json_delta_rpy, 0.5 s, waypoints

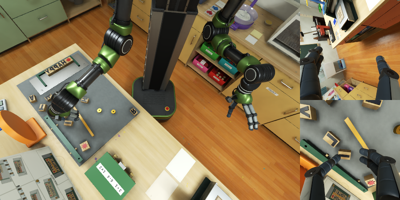R 441 -557 70, 0 -1 -100, -12 99 -1, 46, tips 0 -32 145, 12 31 146, -12 31 146. L 495 295 251, 77 14 -62, -61 -9 -78, 126, tips 0 75 145, 12 -74 147, -12 -74 147. Base. Camera 679 -203 869, -41 10 -91, 2 99 10

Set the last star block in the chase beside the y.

{"right": {"position": {"x": 120.3, "y": 77.4, "z": 0.8}, "rotation": {"roll": 0.4, "pitch": -0.2, "yaw": 20.2}, "grip": 0.37, "thumb": {"thumb_x": 0.0, "thumb_y": -0.2, "thumb_z": 0.0}, "index": {"index_x": 0.0, "index_y": -0.3, "index_z": 0.1}, "middle": {"middle_x": 0.0, "middle_y": 0.4, "middle_z": 0.0}}, "left": {"position": {"x": 0.0, "y": 0.1, "z": 0.0}, "rotation": {"roll": -0.1, "pitch": 0.1, "yaw": 0.0}, "index": {"index_x": 0.0, "index_y": -0.1, "index_z": 0.0}, "middle": {"middle_x": 0.0, "middle_y": -0.1, "middle_z": 0.0}}, "base": {"forward": 0.1, "left": 0.1, "turn_left": 0.0}}
